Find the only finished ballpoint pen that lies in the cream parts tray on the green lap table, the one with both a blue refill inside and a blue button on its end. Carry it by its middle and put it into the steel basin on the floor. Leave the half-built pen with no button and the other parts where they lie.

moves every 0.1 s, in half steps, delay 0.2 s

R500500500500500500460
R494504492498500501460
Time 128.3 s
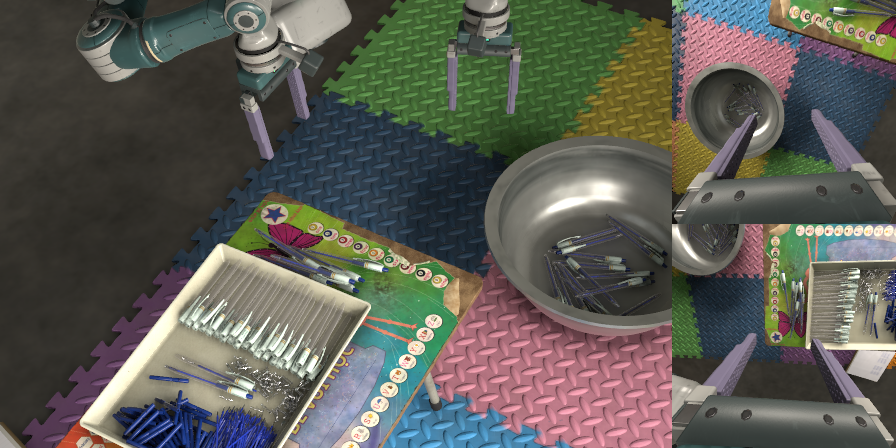C549 R470791540513599499444506418080e412753549 L545812572500599484401502516080e571764629

R485510476494498501460e479492503
R474522455489494500500e465482505
R463530436485492500500e455490507
R455536422482492499460e453508508
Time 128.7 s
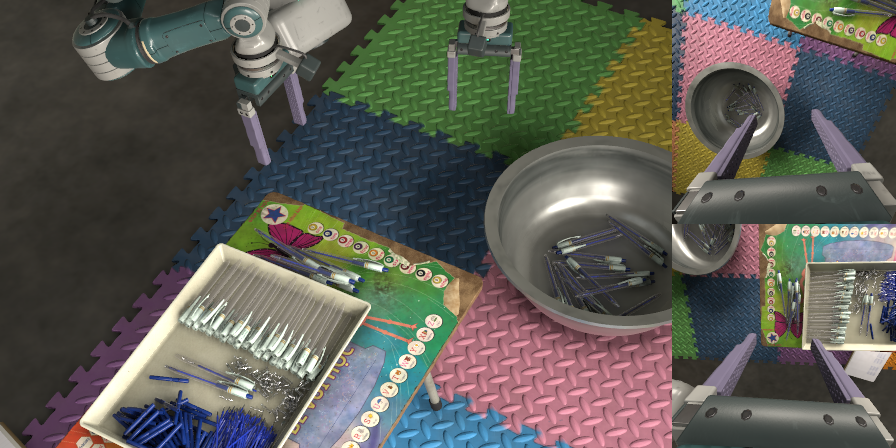C549 R468792536512599496444504417075e411753549 L545812572500599484401502516080e571764629

R450538417479492498468
R449540413478492501500
R448540412478492501500
R450538411478490499500
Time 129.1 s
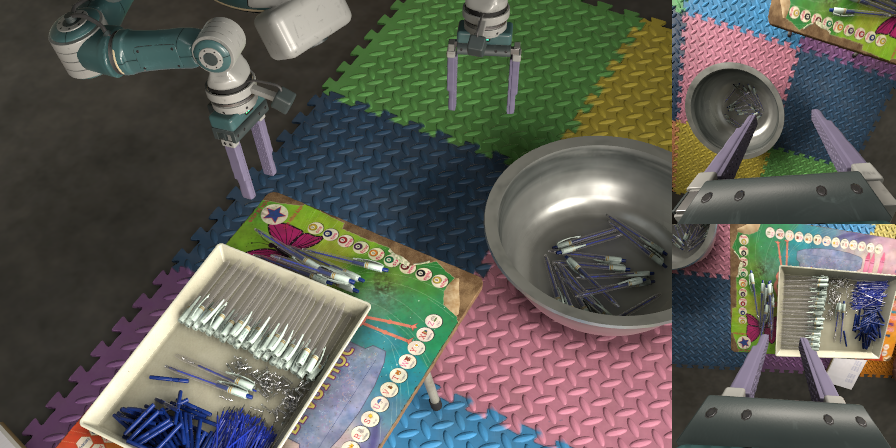C549 R459800521514598485450494414040e402753551 L545812572500599484401502516080e571763629

R449540413478490499500
R449540413478490501500
R450540411478492501500
R452536416478492499500
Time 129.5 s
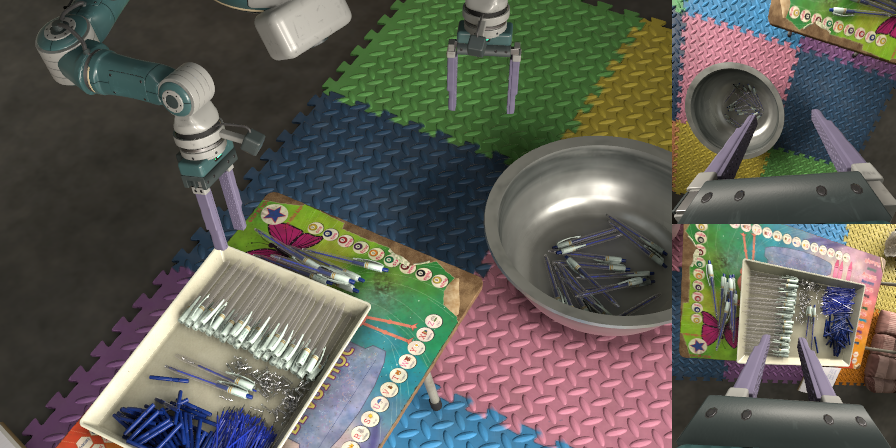C549 R449808503515595472455481413040e396758553 L545812572500599484401502516080e571763629

R455534424480492500500
R463526436485494500500
R477518453488496499500
R489510474493498499500
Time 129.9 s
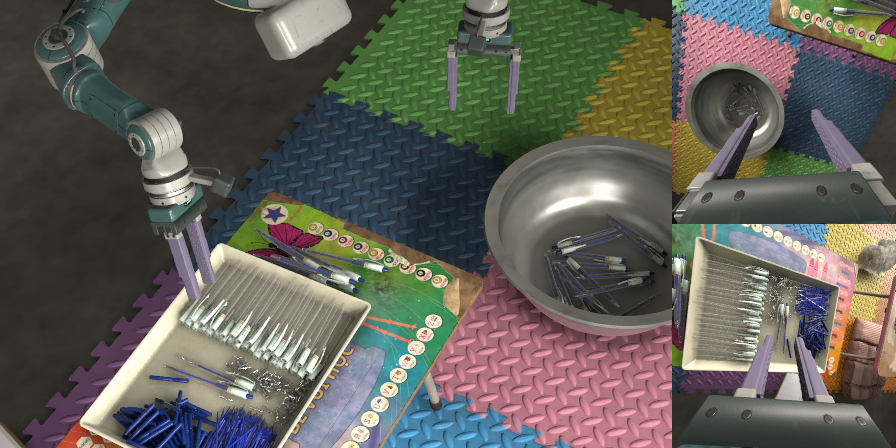C549 R439816486517590460461469413030e394762554 L545812572500599484401502516080e571763629

hold
hold
hold
hold
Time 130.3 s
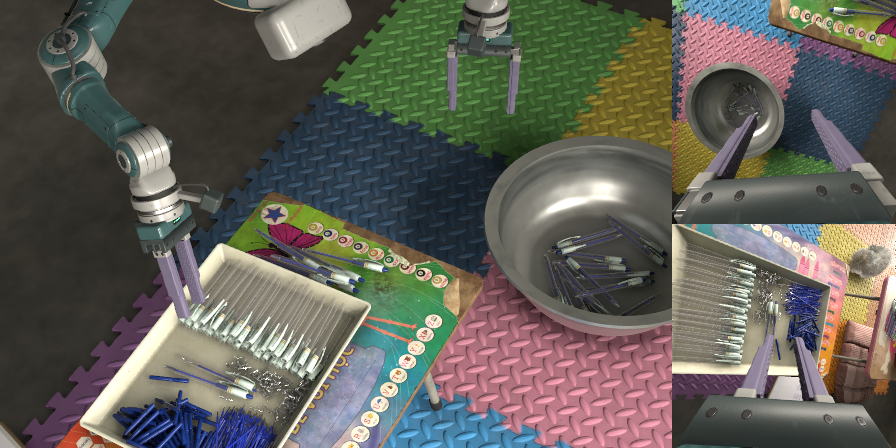C549 R436818482518589457462466414030e395763554 L545812572500599484401502516080e571763629

R502500499e498506501 L500502500e499506498
R502510499e498516501 L500512500e499516498
R500526500e498530501 L500526500e500530500
R500544500e498542501 L500542500e500542500
R500556500e498550501 L500554500e501548502
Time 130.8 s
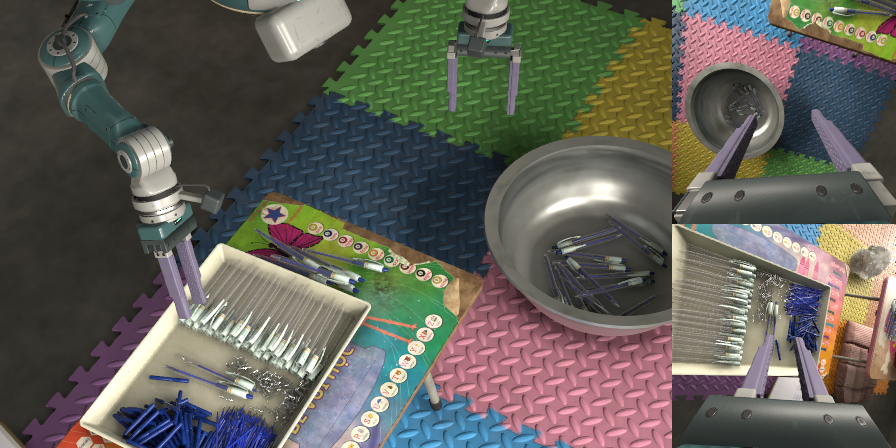C549 R437818481518588457462466414030e395765554 L545813572500599484401502516080e571765629

R500558500e500554500 L500558500e499550503
R500552500e498552501 L500552500e501550502
R500540500e498546501 L501540502e500548500
R500524500e498532501 L500524500e499536498
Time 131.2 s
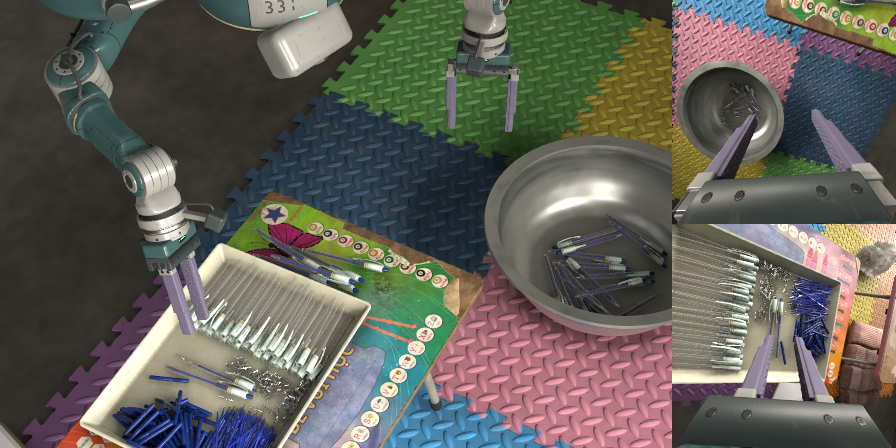C549 R436829482518589457462466414030e395774554 L545823572500599484401502516080e571774629

hold
hold
hold
hold
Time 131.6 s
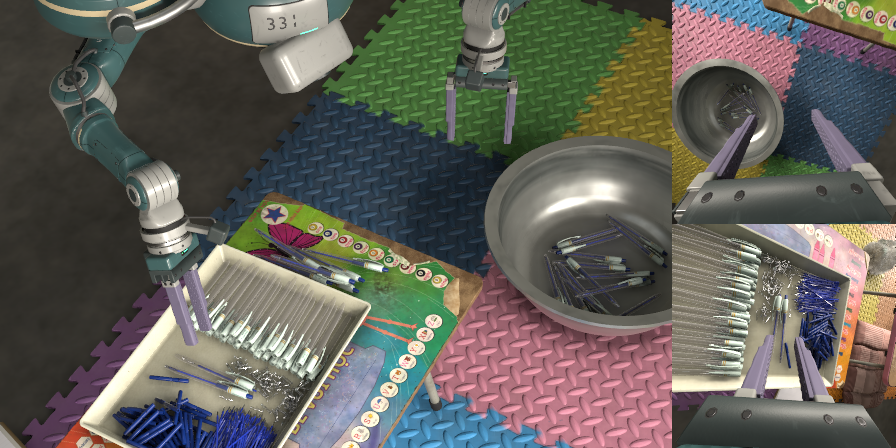C549 R436834482518588457462466414030e395781554 L545828572500599484401502516080e571781629

R499514492500498496482
R495530485503498492500
R495550478503498488500
R494558476505498487500
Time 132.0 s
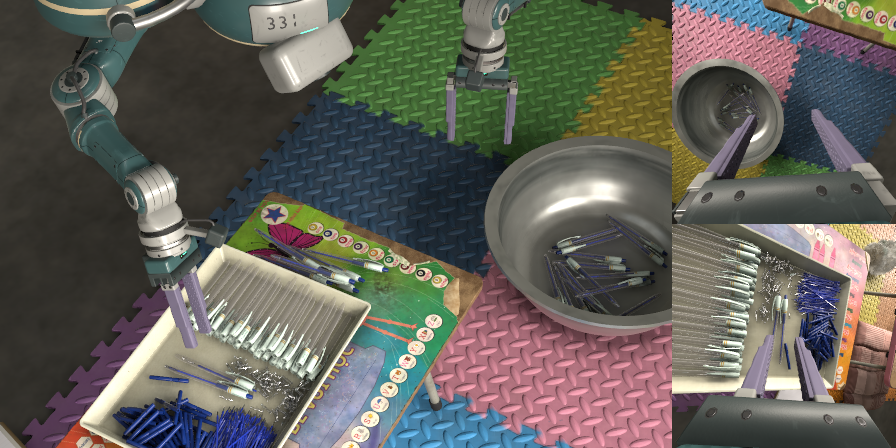C549 R436836480520588457462467414030e395781554 L545828572500599484401502516080e571781629

R494556481
R496542486
R497530493
R498518495
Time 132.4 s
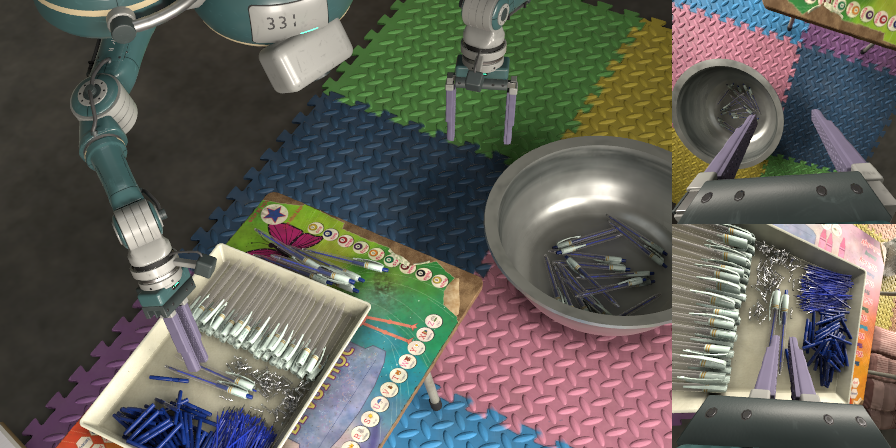C549 R435847477526588461461473412012e402786553 L545828572500599484401502516080e571781629

R498510495
R498506496500500500500
R500504500
R500502500
